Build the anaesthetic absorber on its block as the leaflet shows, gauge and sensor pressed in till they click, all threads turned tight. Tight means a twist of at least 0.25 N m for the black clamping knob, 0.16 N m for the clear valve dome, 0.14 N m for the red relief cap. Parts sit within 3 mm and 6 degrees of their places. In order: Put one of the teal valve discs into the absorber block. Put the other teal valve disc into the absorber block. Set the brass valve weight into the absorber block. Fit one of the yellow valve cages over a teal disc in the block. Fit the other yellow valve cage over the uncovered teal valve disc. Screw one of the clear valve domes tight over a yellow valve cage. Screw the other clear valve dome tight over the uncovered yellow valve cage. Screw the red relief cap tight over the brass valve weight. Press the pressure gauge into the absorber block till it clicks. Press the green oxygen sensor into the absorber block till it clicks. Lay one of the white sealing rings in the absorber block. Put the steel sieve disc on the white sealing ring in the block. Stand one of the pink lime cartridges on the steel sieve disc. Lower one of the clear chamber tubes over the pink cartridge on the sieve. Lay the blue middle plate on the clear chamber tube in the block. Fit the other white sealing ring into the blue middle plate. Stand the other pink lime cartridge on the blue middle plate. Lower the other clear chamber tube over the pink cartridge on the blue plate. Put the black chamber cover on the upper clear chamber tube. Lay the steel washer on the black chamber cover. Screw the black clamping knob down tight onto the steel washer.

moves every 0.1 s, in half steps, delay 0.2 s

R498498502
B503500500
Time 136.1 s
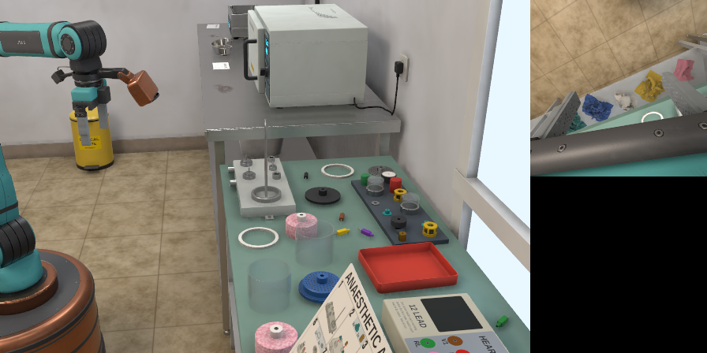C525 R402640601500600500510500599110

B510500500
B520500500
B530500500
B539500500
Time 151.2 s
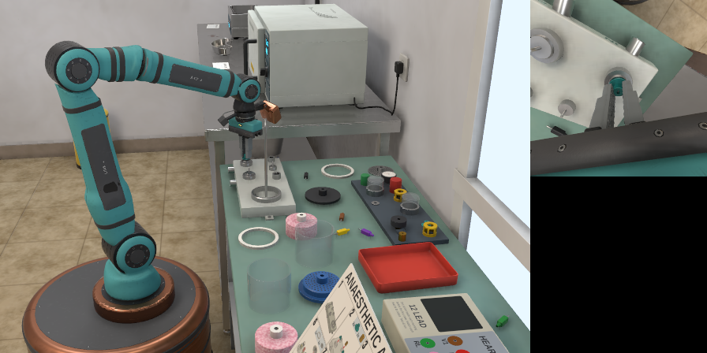C525 R488704722500600500425500566012

hold
hold
hold
R498500501500500500513
hold
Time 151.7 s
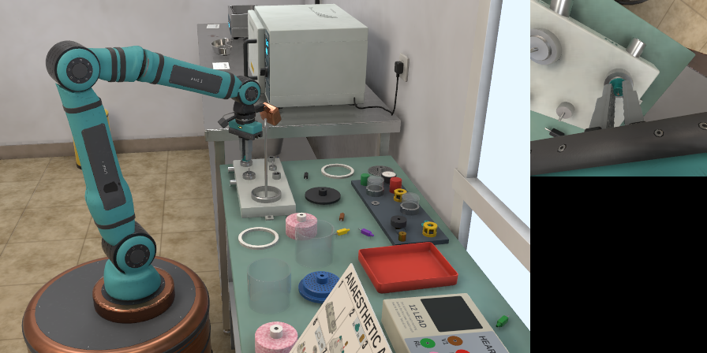C525 R488706722500600500425500566012

hold
R499498498
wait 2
R499494498
R499478498
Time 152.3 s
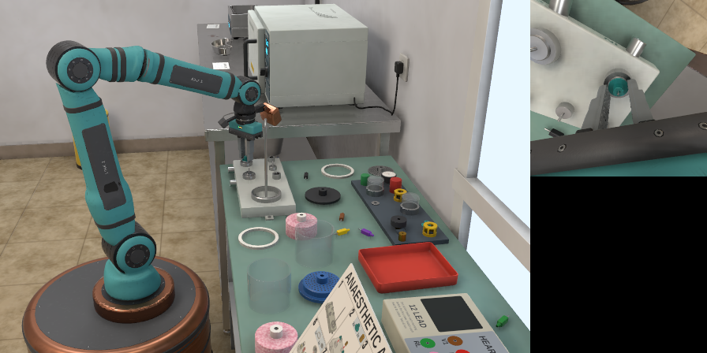C525 R488706722500600500425500566025

R502458496
R520442483
R540438467
R573448444500498500500
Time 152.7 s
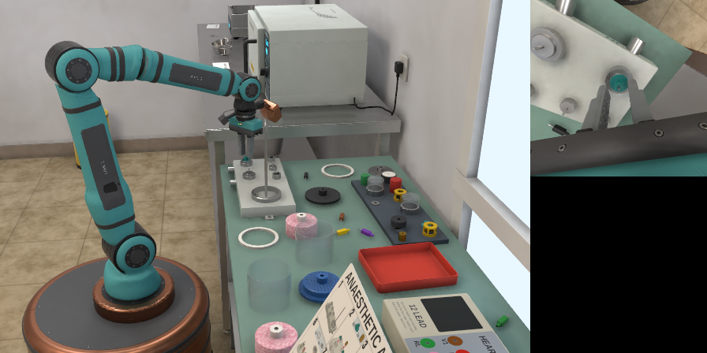C525 R488702722500600500425500566025

R597462426500494500500
R615480413500488500500
R622490406499482498500
R626496404499478498500
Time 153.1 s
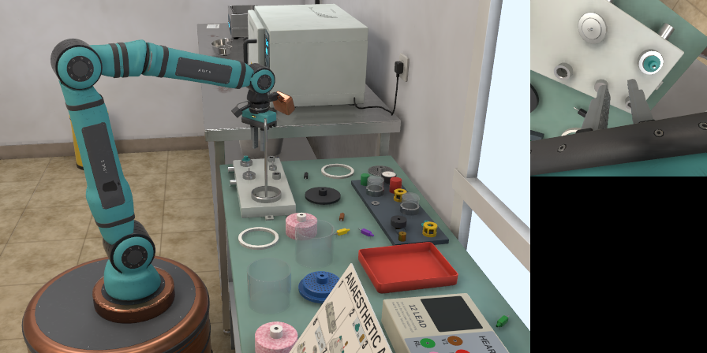C525 R502694712500600500423499564025

R625496403499476498500
R625498403499474498500
R625498403499474498500
R624500404497472499500
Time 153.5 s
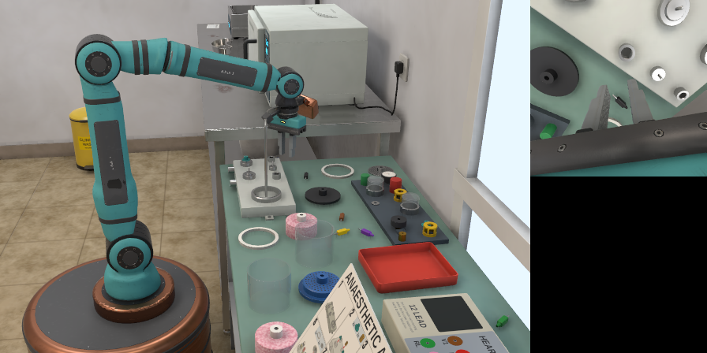C525 R524693695500600501416499554025

R625502404497474499500
R624502404497474499500
R626504404499474498500
R625504404499474498500
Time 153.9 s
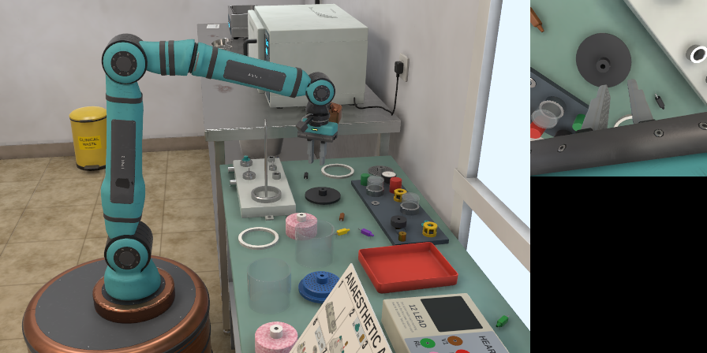C525 R543693680500600500409500541025

R625506404499474498500
R625508404499474498500
R623508405498474501500
R624508404498474500500
